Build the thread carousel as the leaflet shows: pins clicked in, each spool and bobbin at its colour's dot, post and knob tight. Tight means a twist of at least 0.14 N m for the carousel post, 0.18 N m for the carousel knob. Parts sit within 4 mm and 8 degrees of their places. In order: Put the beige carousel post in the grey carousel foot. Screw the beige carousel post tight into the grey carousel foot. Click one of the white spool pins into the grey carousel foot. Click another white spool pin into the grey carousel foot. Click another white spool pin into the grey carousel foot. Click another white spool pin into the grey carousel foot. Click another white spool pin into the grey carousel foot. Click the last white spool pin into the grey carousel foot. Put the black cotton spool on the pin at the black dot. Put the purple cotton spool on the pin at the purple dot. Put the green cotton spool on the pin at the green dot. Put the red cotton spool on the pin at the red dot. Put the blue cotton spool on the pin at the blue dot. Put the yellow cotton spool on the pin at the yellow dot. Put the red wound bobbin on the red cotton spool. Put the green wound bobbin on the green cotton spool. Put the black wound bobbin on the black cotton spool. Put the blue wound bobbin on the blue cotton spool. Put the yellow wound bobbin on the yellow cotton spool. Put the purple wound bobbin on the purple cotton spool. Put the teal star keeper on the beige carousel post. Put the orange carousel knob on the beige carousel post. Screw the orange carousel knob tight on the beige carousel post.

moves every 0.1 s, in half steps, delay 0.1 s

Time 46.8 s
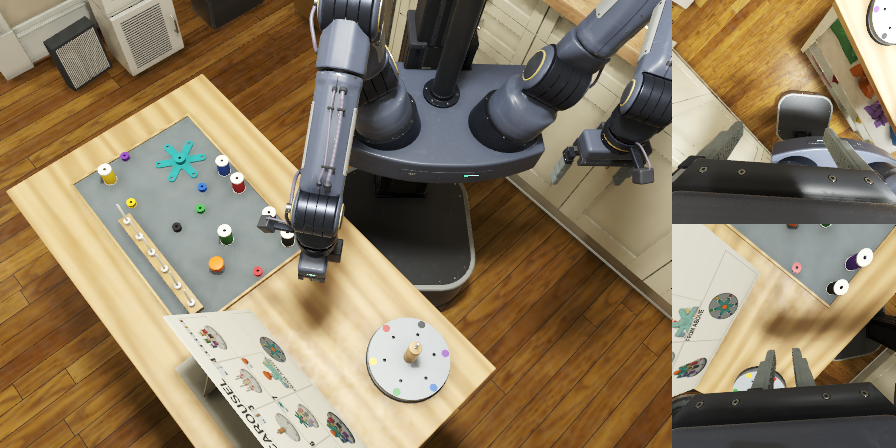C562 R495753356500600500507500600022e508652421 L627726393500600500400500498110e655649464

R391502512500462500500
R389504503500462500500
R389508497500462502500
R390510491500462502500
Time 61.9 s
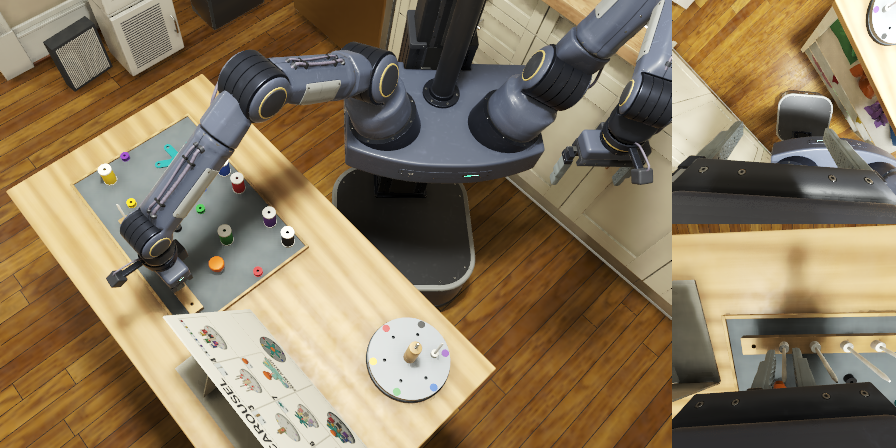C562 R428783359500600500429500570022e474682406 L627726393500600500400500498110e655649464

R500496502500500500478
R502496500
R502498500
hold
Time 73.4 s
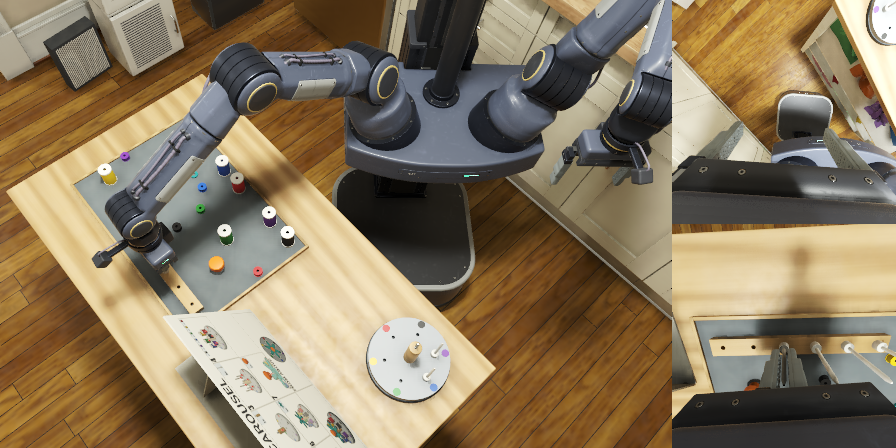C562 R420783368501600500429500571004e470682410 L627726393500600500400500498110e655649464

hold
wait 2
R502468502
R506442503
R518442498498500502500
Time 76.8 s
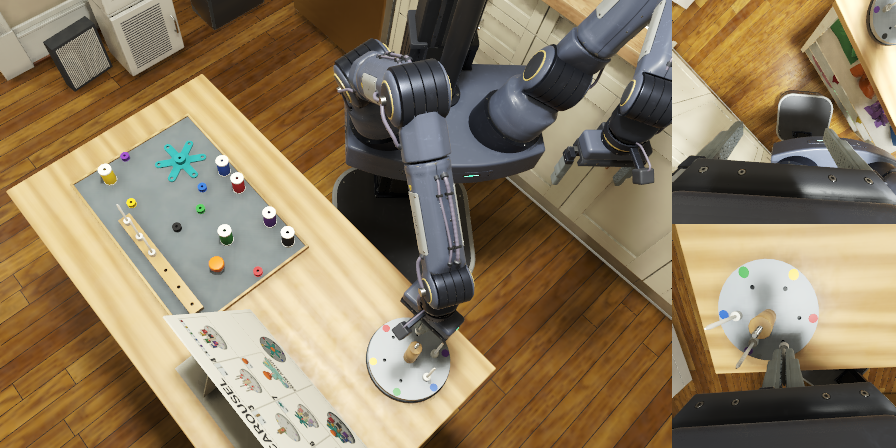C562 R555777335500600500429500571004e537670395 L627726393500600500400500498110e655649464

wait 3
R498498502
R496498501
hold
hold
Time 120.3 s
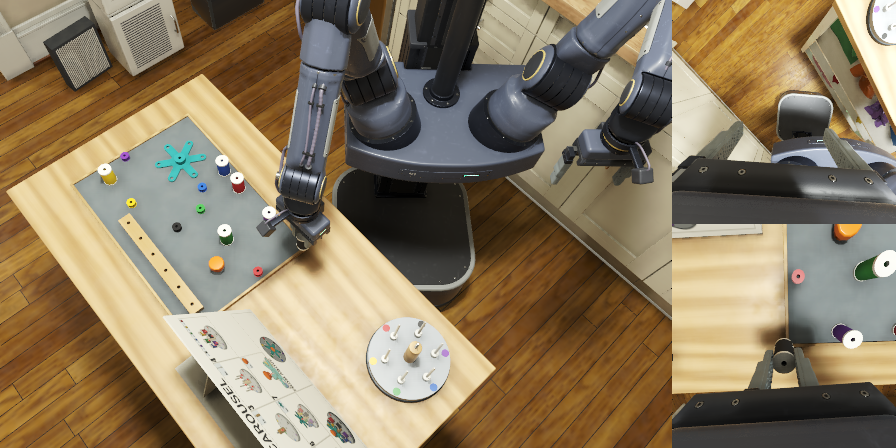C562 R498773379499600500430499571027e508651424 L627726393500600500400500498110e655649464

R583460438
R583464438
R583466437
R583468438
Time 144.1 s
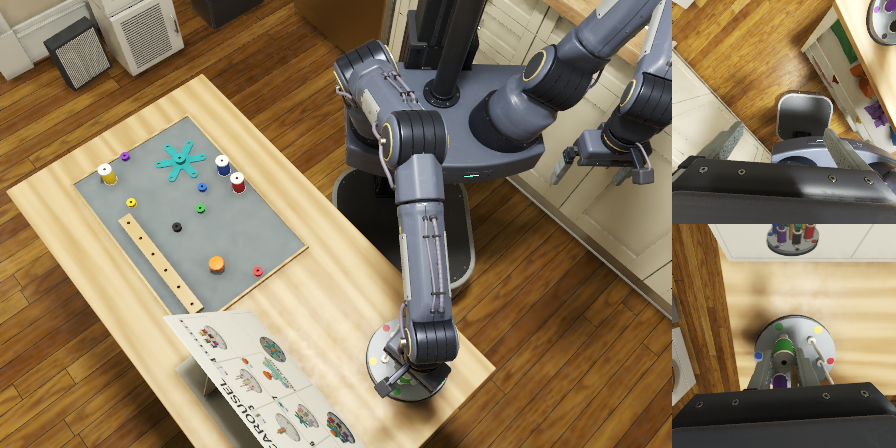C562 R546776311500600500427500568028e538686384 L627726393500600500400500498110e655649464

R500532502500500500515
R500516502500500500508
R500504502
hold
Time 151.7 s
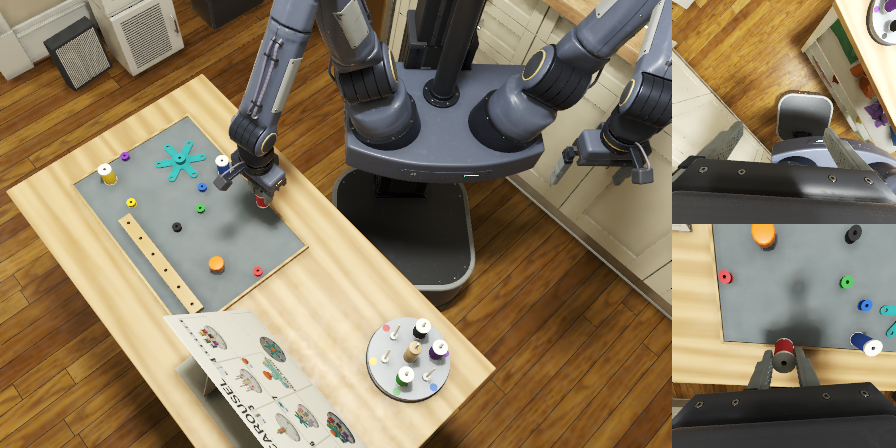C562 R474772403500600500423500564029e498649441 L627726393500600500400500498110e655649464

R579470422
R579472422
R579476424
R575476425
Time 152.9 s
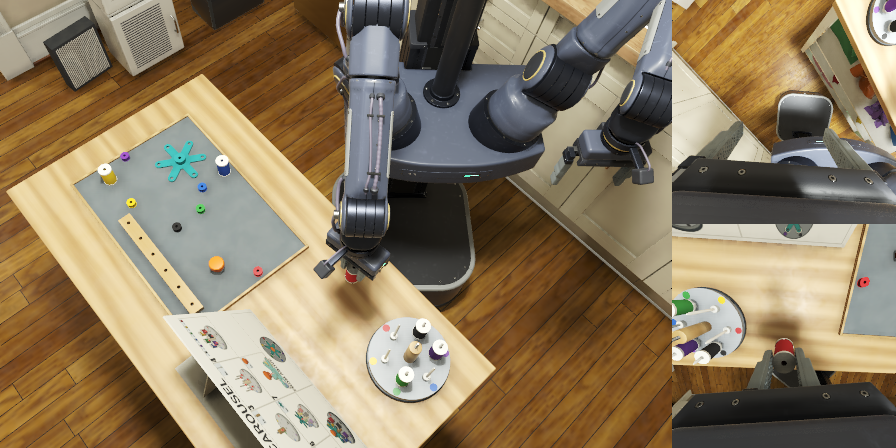C562 R523757354500600500423500564029e523653417 L627726393500600500400500498110e655649464

R577484422
R577486424
R565492434
R551498448
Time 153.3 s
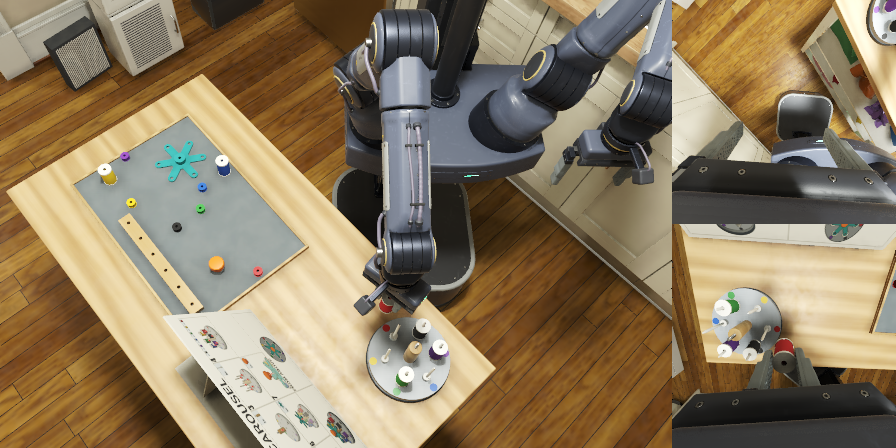C562 R540755336500600500423500564029e533660407 L627726393500600500400500498110e655649464

R528500471
hold
hold
hold
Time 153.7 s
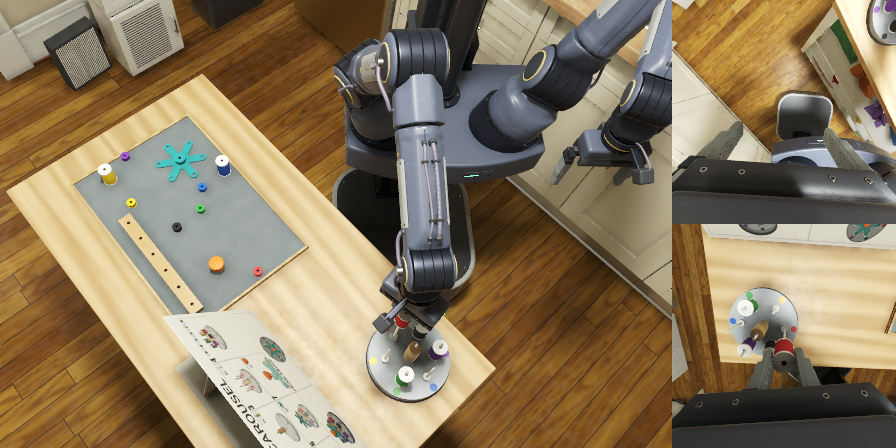C562 R543755334500600500423500564029e535662404 L627726393500600500400500498110e655649464

hold
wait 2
R496498503
hold
hold
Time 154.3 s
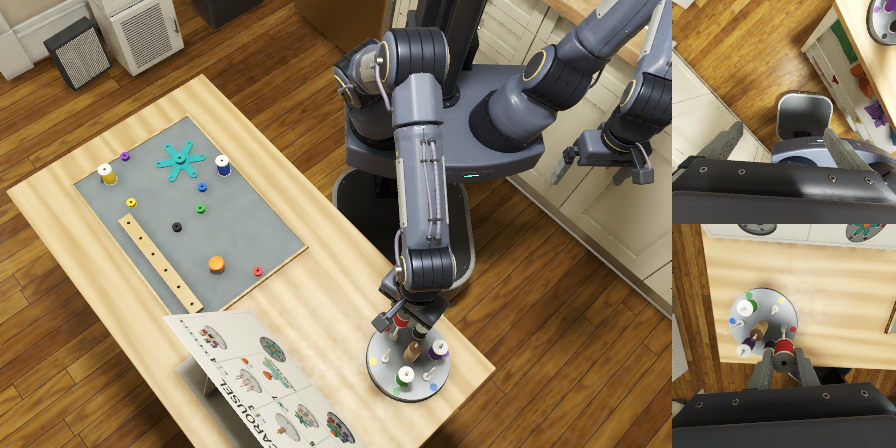C562 R542755334500600500423500564029e535662404 L627726393500600500400500498110e655649464

hold
R500518500
R500534498
R500530500
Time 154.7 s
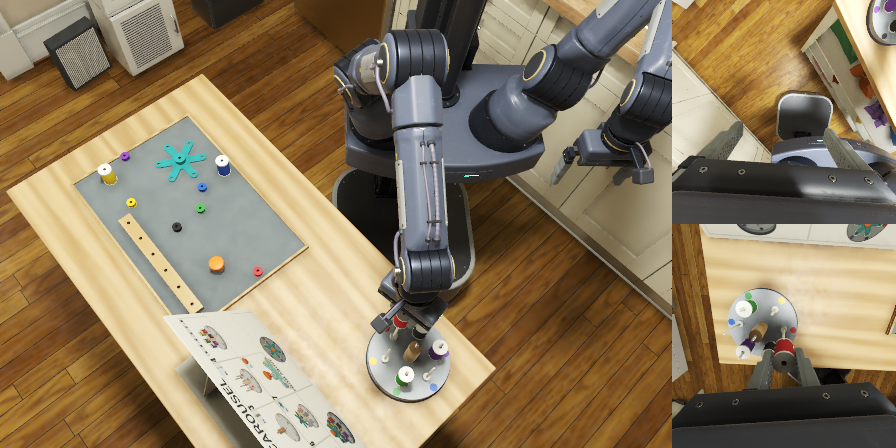C562 R542759334500600500423500564029e535663403 L627726393500600500400500498110e655649464

R500520502
R500522502
R500534502
R500544502
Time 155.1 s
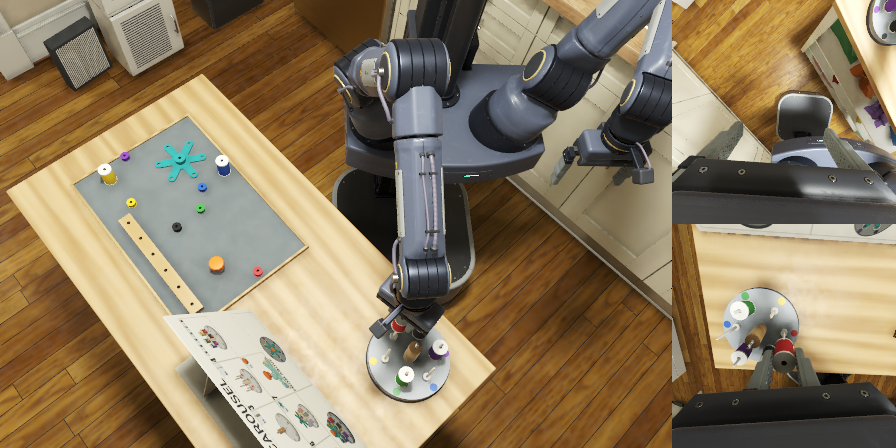C562 R543764334500600500423500564029e536665400 L627726393500600500400500498110e655649464

R500548502
R500550502
R500548502
R498542502
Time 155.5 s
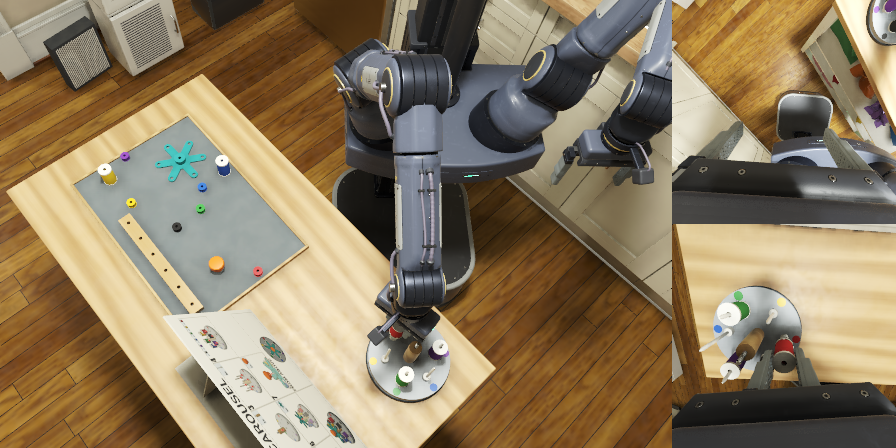C562 R543775334500600500423500564029e537669396 L627726393500600500400500498110e655649464

R498532502500500500514
R500518502500500500508
hold
hold
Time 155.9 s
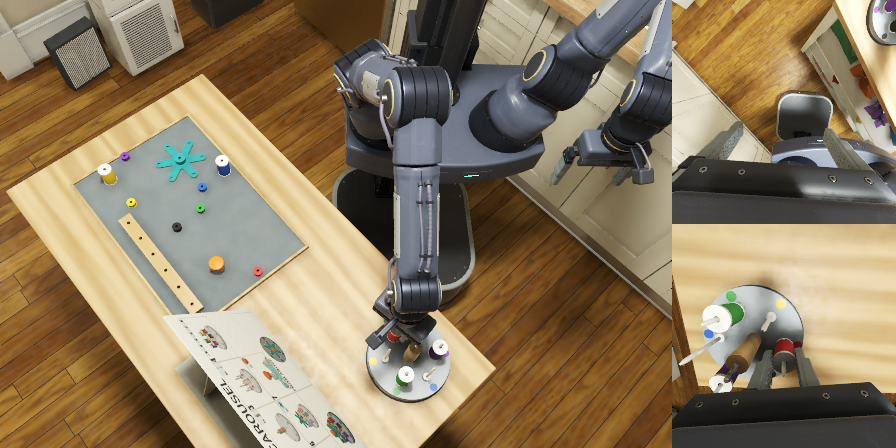C562 R542779334500600500423500564032e538671394 L627726393500600500400500498110e655649464

hold
hold
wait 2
R500464502
R500432502
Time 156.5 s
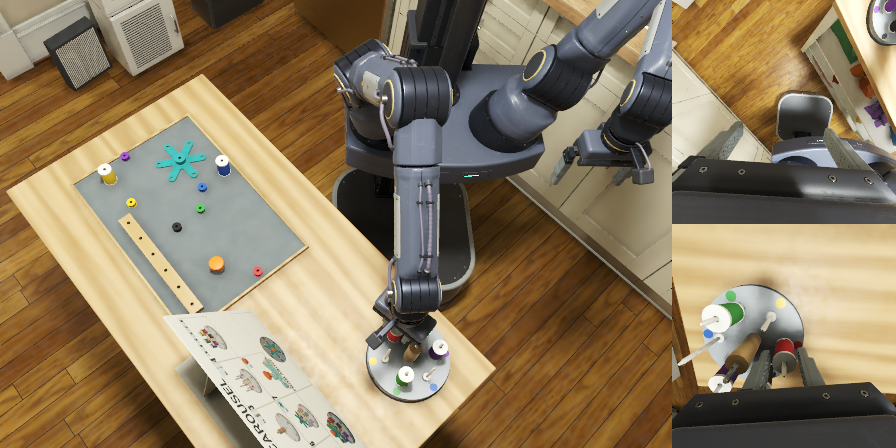C562 R543777334500600500423500564037e537670395 L627726393500600500400500498110e655649464

R495418507
R484430516
R460450541
R437472566500500500508e467454552
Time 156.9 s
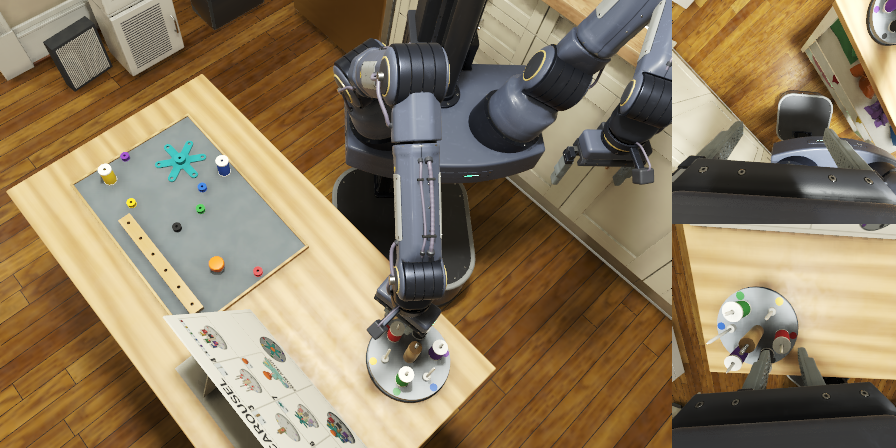C562 R539763338500600500423500564037e533662403 L627726393500600500400500498110e655649464

R425488581
R420494586
R420502586
R418504586
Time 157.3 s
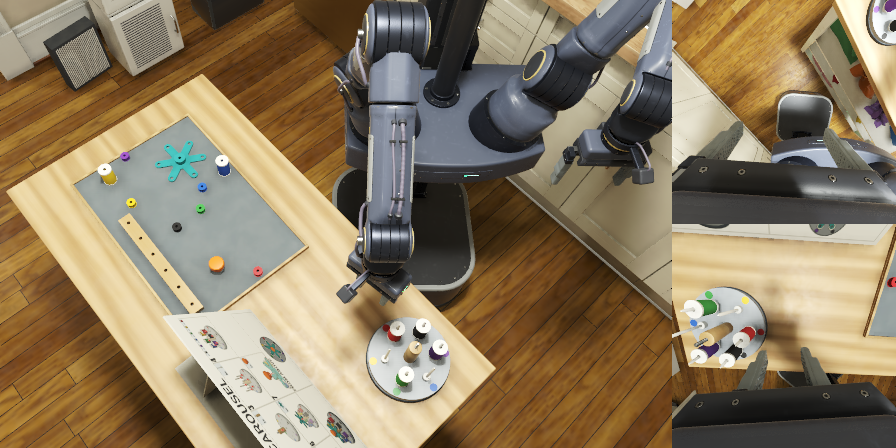C562 R523762354500600500423500564045e523653415 L627726393500600500400500498110e655649464

R420506584
R420508584
R420510584
R420510584
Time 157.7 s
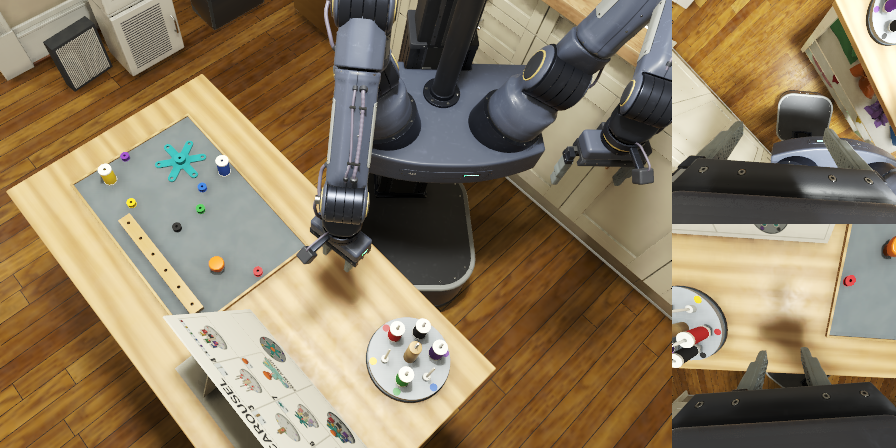C562 R508763370500600500423501564045e512649426 L627726393500600500400500498110e655649464

R420512584
R420512584
R422512584
R420514586
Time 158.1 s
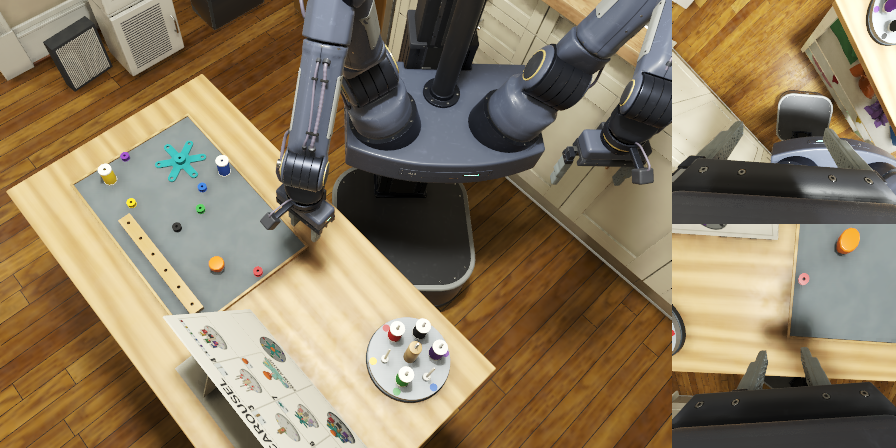C562 R491766387500600500423501564045e503648438 L627726393500600500400500498110e655649464

R422514582
R420516584
R420516584
R422518584
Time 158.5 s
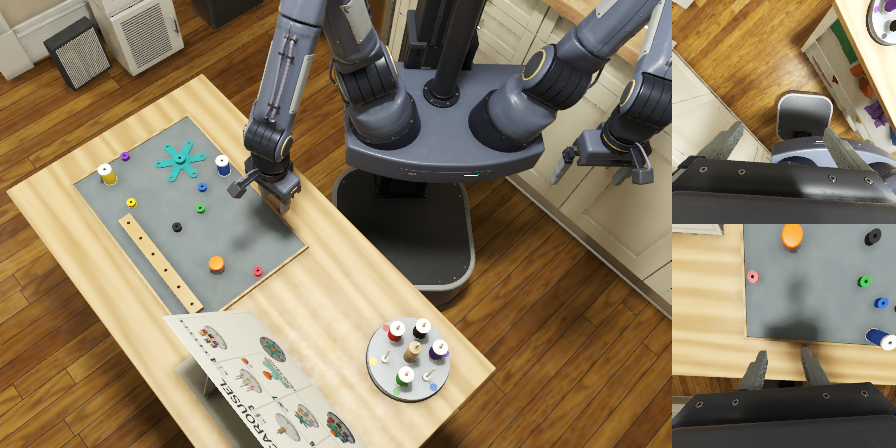C562 R474770404501600500423501564045e497648445 L627726393500600500400500498110e655649464

R425518581
R420518584
R420520582
R423522580
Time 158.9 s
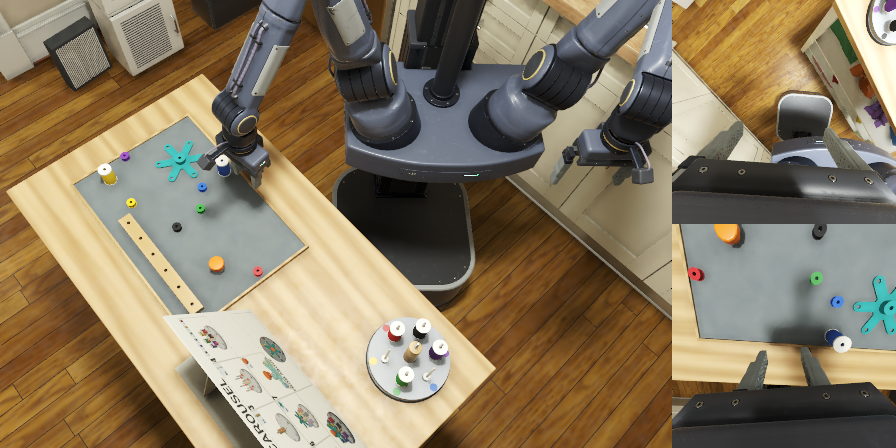C562 R458773421500600500423500564045e493650443 L627726393500600500400500498110e655649464

R434522568
R448520556
R471512532
R490504513
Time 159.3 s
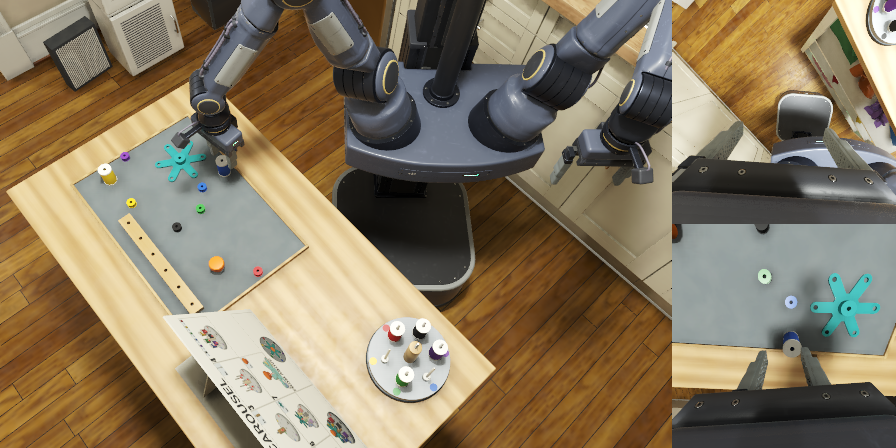C562 R445778434500600500423500564045e487654438 L627726393500600500400500498110e655649464

hold
hold
hold
hold
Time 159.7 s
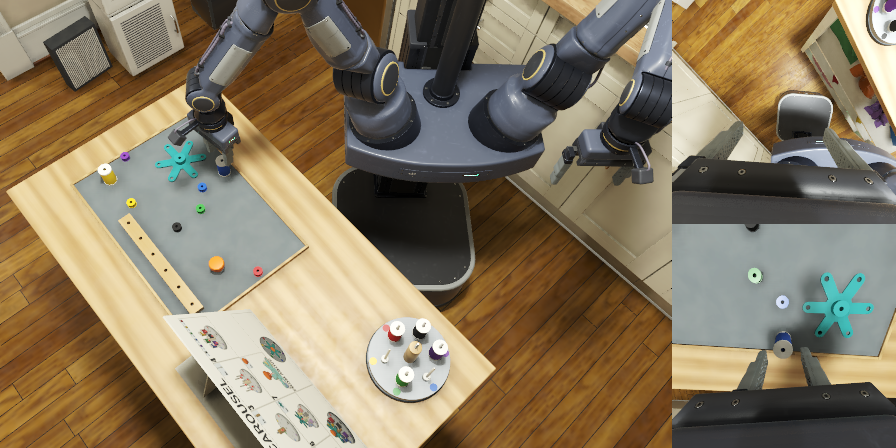C562 R445778435500600500423500564045e487654438 L627726393500600500400500498110e655649464

R504498501
hold
R502500500
hold
hold
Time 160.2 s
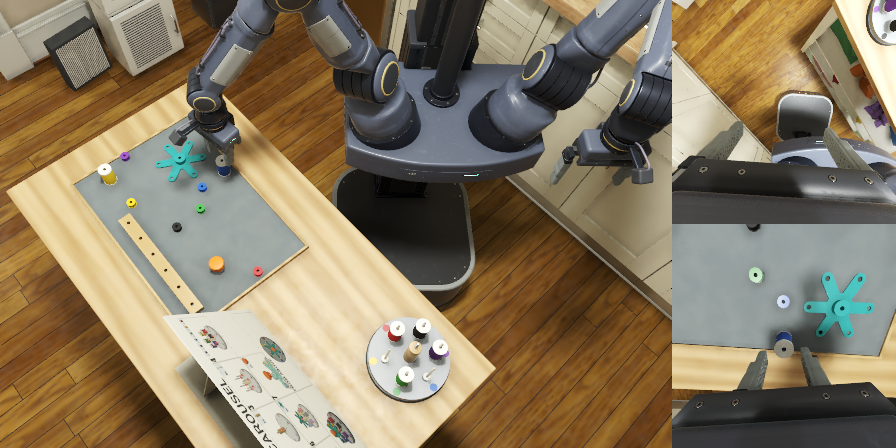C562 R445778435500600500423500564045e487654438 L627726393500600500400500498110e655649464

R500518500
R500536500
R500542502
R500532502
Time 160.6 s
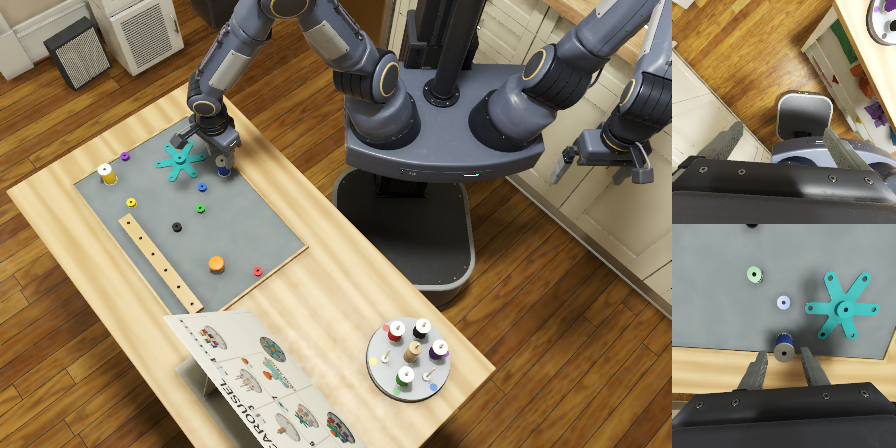C562 R445784434500600500423500564045e483657434 L627726393500600500400500498110e655649464

R500518502
R502506500
hold
R502498500500500500460
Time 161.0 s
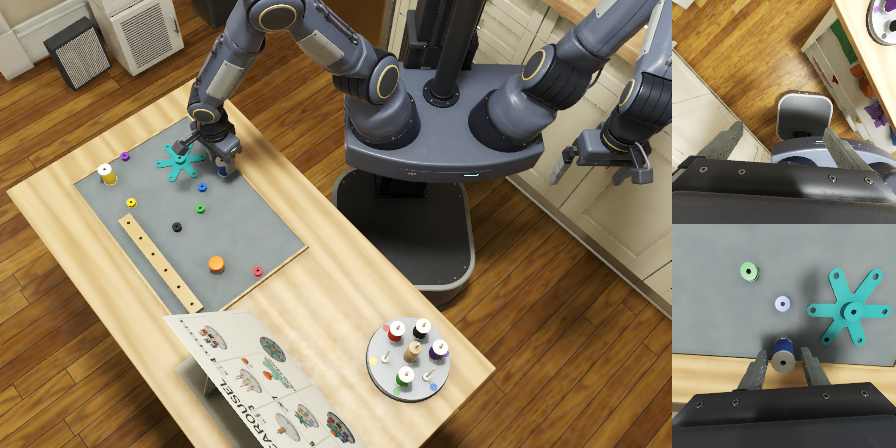C562 R445787434500600500423500564045e481659433 L627726393500600500400500498110e655649464

R500498502500500500460
R500498502498500500460
hold
hold
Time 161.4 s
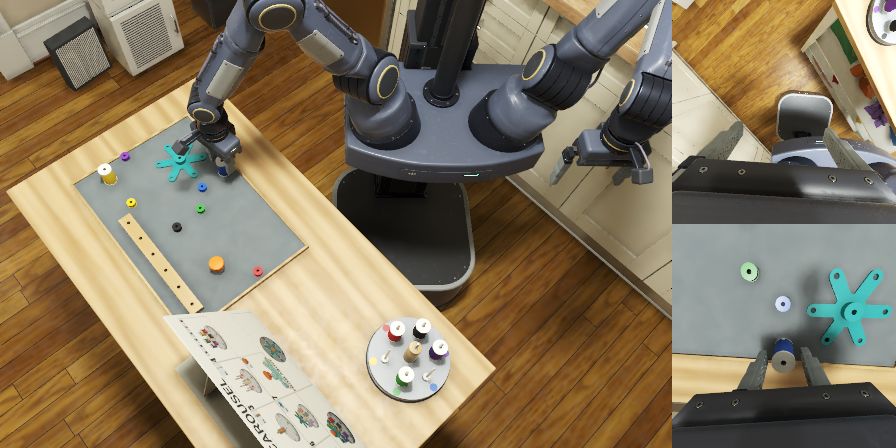C562 R445787434500600499423501564034e481659433 L627726393500600500400500498110e655649464

R502498500500500500466
hold
hold
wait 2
R512486489
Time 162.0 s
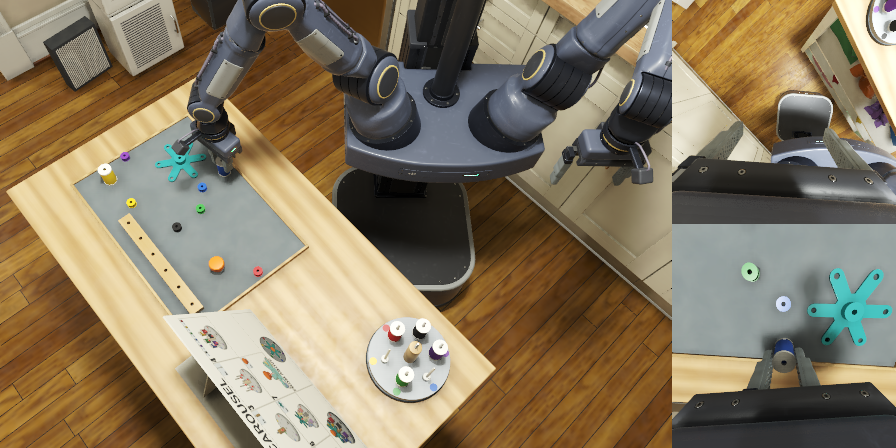C562 R445787434500600500423501564029e481659433 L627726393500600500400500498110e655649464

R528474473
R549466450
R568466430e560470502
R577466420e562472502
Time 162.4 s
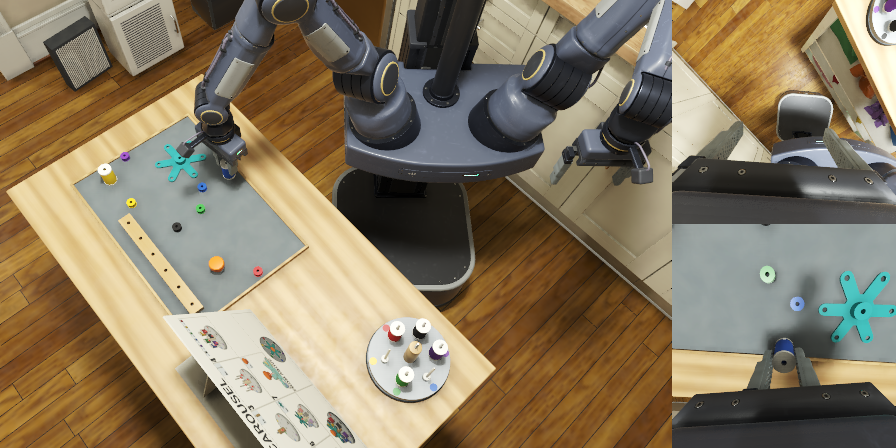C562 R454781425500600499423500564029e490653434 L627726393500600500400500498110e655649464

R578468418e554478505
R578468416500500500500e548480506
R578470416
R580472418
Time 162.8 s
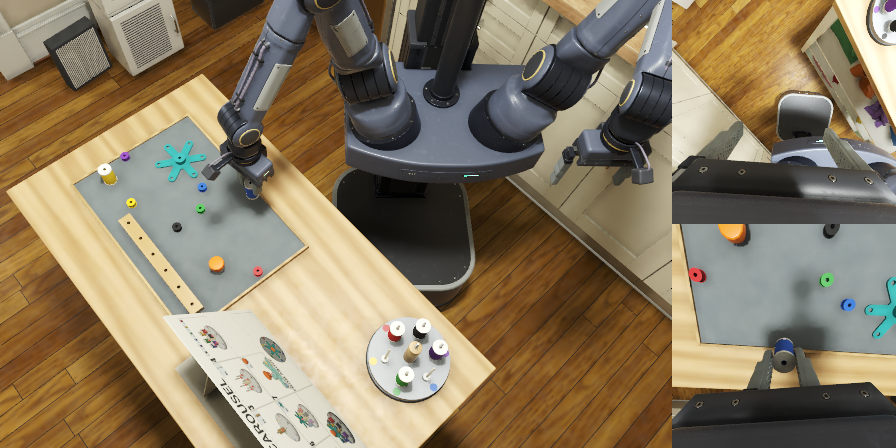C562 R468775409500600500423500564029e501649435 L627726393500600500400500498110e655649464

R580472418
R580472418
R580472416
R578472418
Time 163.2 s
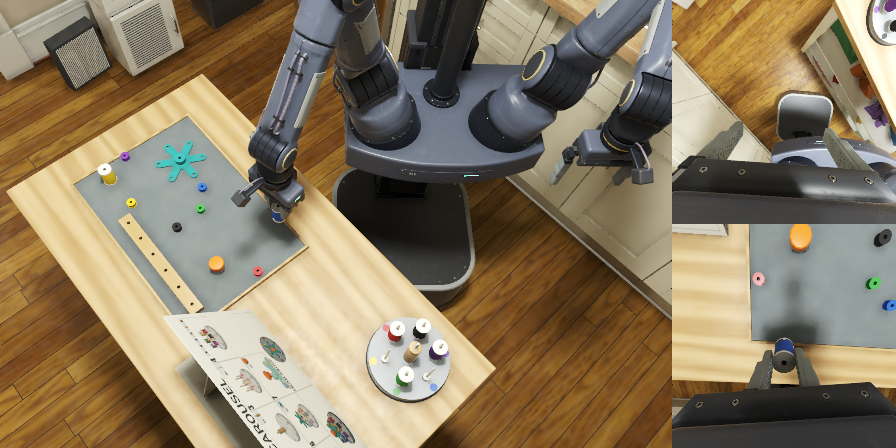C562 R484769392500600500423500564029e510648431 L627726393500600500400500498110e655649464

R578472418
R575474419
R578474418
R578474418
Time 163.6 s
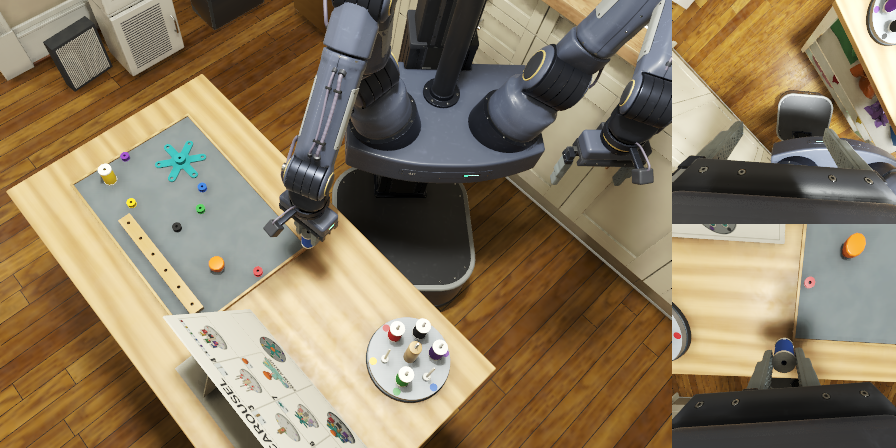C562 R501764374500600500423500564029e521649425 L627726393500600500400500498110e655649464

R577476420
R580476418e558520459
R577478420
R575478419
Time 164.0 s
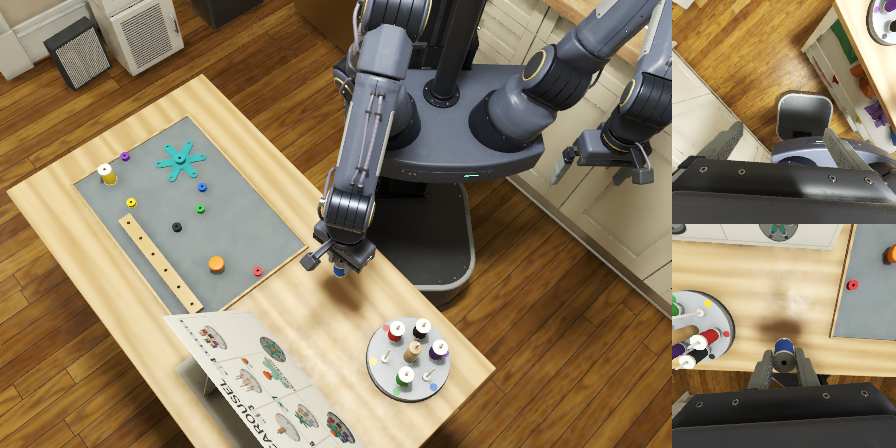C562 R519758355500600500423500564029e532653417 L627726393500600500400500498110e655649464

R578478416
R578480416
R578482418
R578482416
